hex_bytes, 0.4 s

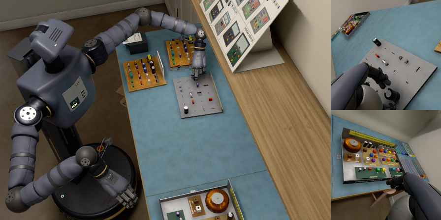R -232 1262 653, 0 100 0, 87 0 -50, 96, tips 15 -12 123, 21 106 124, 4 106 125, -13 107 122, -28 104 102. L 85 1432 1439, 0 100 3, 16 -3 99, 34, tips 15 -22 125, 24 -72 125, 7 -72 125, -10 -40 66, -21 -39 60. Base. Camera 1486, -4 77 64, 100 6 0

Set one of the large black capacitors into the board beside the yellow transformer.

8008008008008008000008008008008008008008008008008008008008008008007FE7FF828800800800C467FF7A7800801838801800841800800800800800800800800800800
